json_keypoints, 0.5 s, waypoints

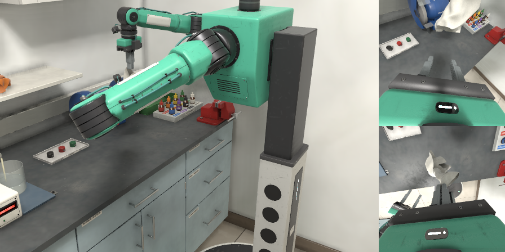R 580 16 394, 0 1 -100, 0 -100 -1, 2. L 493 176 258, 56 -59 -59, -73 -69 0, 45. Base. Camera -520 1298 832, 49 -78 -39, -85 -53 1
{"right": {"points": [580.4, 14.9, 513.6, 580.1, 26.8, 393.7, 580.2, 4.6, 393.5]}, "left": {"points": [425.9, 246.6, 328.1, 469.4, 153.8, 257.7, 516.4, 198.2, 257.9]}, "base": [0.0, 0.0, 0.000]}

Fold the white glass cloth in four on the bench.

{"right": {"points": [585.0, 26.8, 530.0, 585.0, 37.5, 410.1, 585.1, 17.5, 410.0]}, "left": {"points": [419.1, 236.2, 328.7, 464.9, 143.5, 259.8, 511.0, 188.9, 259.7]}}
